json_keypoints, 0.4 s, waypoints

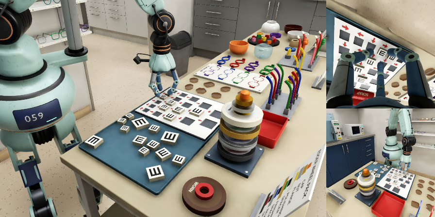R 214 410 49, 0 0 -100, -25 97 0, 37, tips 0 -27 147, 23 13 147, -23 13 147. Base. Camera 905 -59 485, -70 48 -52, 57 82 -2
{"arm": {"points": [213.6, 410.5, 168.8, 220.9, 382.8, 48.9, 206.6, 437.9, 48.8], "thumb": [0.0, -26.9, 146.8], "index": [23.0, 13.3, 146.6], "middle": [-22.5, 12.9, 146.7]}, "base": [0.0, 0.0, 0.000]}

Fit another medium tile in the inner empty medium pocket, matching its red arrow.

{"arm": {"points": [302.8, 307.9, 180.1, 318.9, 278.3, 60.2, 286.4, 336.9, 60.1], "thumb": [0.0, -31.9, 146.7], "index": [27.6, 15.8, 146.6], "middle": [-27.6, 15.7, 146.7]}, "base": [-0.1, -0.2, 0.000]}
